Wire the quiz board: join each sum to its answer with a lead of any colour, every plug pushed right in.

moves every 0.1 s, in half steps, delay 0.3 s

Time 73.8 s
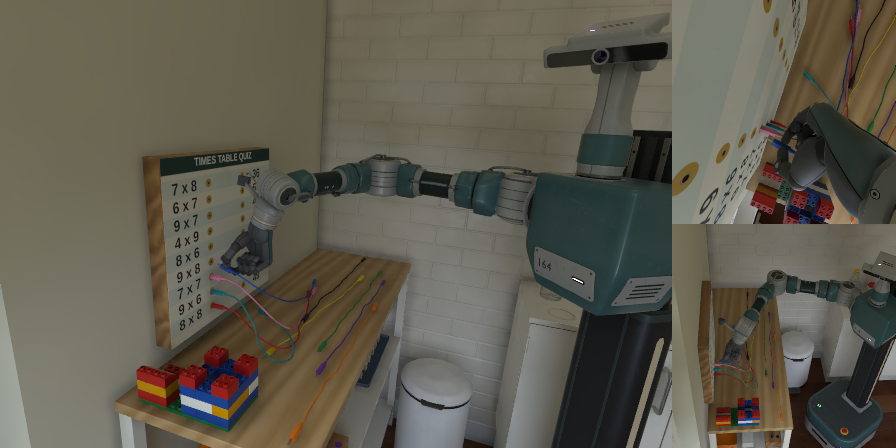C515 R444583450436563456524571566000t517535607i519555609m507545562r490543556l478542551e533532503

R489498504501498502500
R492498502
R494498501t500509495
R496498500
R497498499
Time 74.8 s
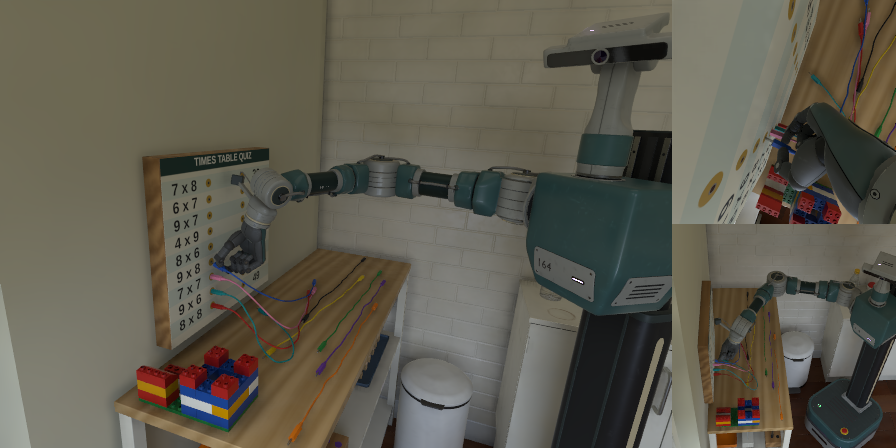C515 R439583451436562456522571567000t517535607i519555609m507545562r490543556l478542551e532532501

R503492505500506504500
R501492506500506504500
hold
hold
hold
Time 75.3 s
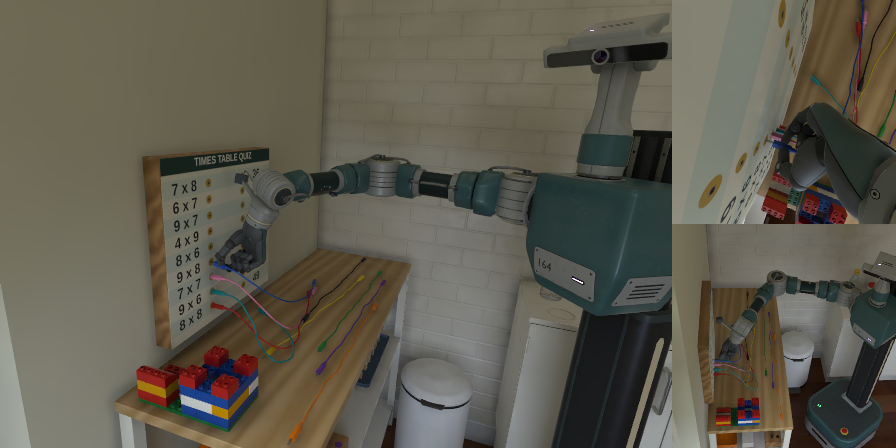C515 R439582453431561460523571567000t516535607i518556609m507545562r490543556l478542551e533532502

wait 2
Rt502514492i503485490m500500502r500500501l500500501
R500494500t504522486i505478483
R497494502t505525482i506476479m500500501
R492494502501500502500r500500499
R490494503m500500499l500500499
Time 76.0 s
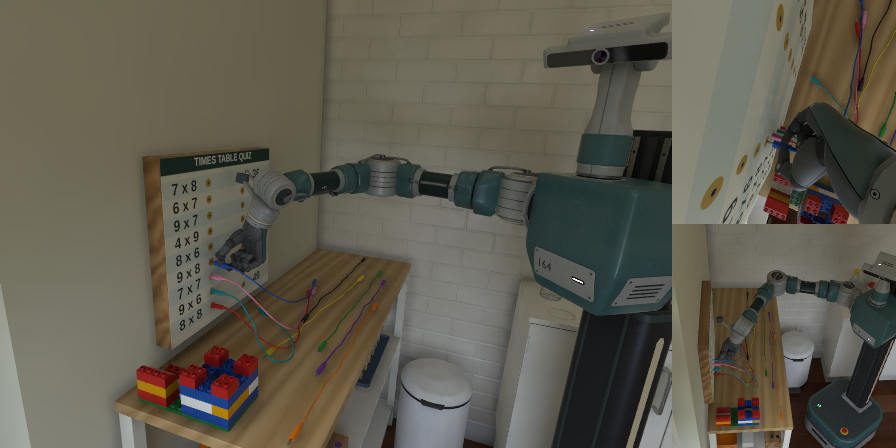C515 R439582453431560460523571567000t515536607i518556609m507545563r490543556l478542551e533532502

R490494503r500501499
R487496505
R485496506
R485496506
R484496505
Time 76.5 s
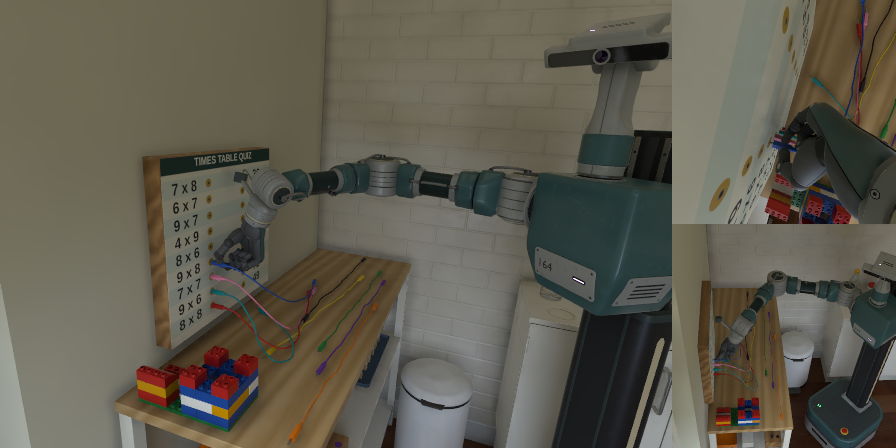C515 R438581454431560460523571567000t515536607i518556609m507545563r490543556l478542551e532532501

hold
hold
hold
hold
R498496501
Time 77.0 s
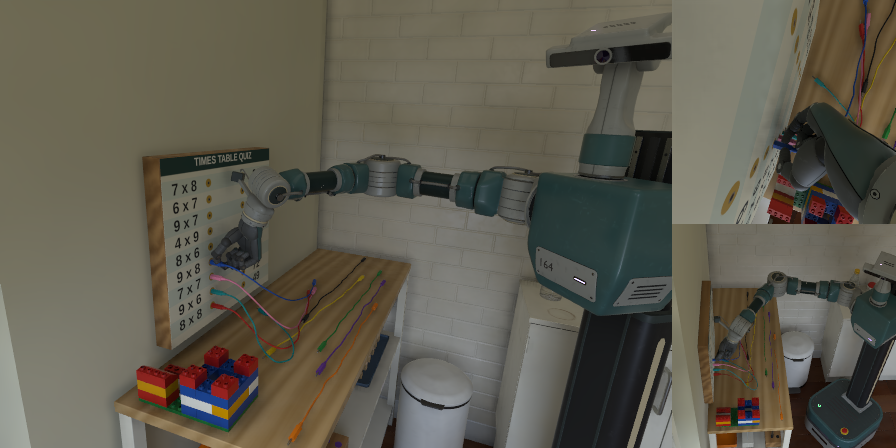C515 R437581454431560460523571567000t514536607i518556609m507545563r490543556l478542551e532532500

R504496500
R506496499
Rt505520487i504481486
Rt502507496i502493496
Rt500499500i500501500
hold
R503498498t499497500i499502500
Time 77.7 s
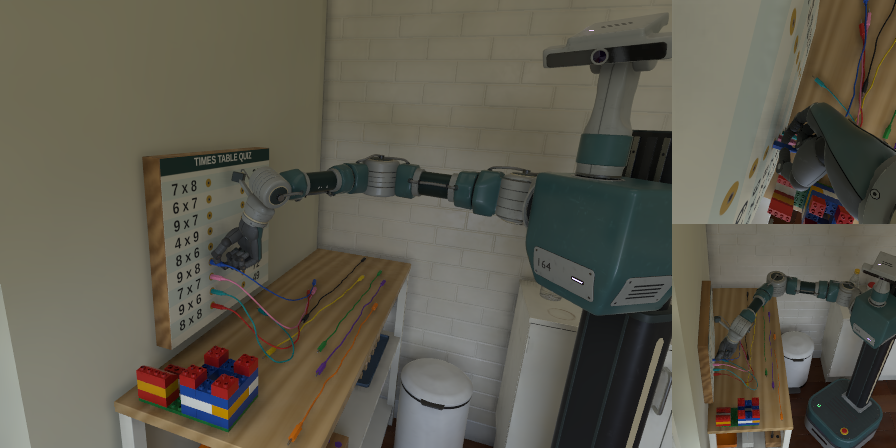C515 R437581454431560460523571567000t514536607i519556609m507545563r490543556l478542551e532532501

Ri499502500
Rt500494500i499506499m500500502r500499501l500499501
Rt502494500i499508499m500499505r500500503
Rt503496500m500500506r500498506l501498505
Rt503499499i500503499m500500506r500499503l501499503
